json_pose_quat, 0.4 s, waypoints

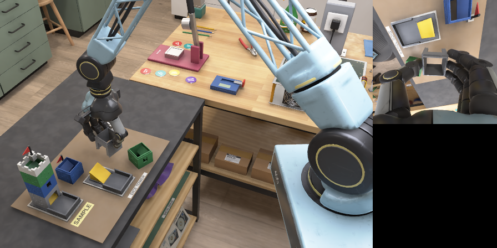R 613 -395 122, 3 -3 -100, 76 -64 4, 53, tips 0 -40 176, 30 37 178, 0 37 178, -30 37 178. Camera 394 513 965, -2 -75 -66, -100 3 0
{"arm": {"position": [0.613, -0.395, 0.122], "rotation": [0.021, 0.907, 0.421, 0.007], "gripper": 0.053, "thumb": [0.000, -0.040, 0.176], "index": [0.030, 0.037, 0.178], "middle": [0.000, 0.037, 0.178], "ring": [-0.030, 0.037, 0.178]}}

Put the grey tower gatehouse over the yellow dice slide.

{"arm": {"position": [0.623, -0.364, 0.122], "rotation": [0.022, 0.665, 0.747, 0.022], "gripper": 0.038, "thumb": [0.000, -0.029, 0.174], "index": [0.030, 0.032, 0.177], "middle": [0.000, 0.032, 0.177], "ring": [-0.030, 0.032, 0.177]}}
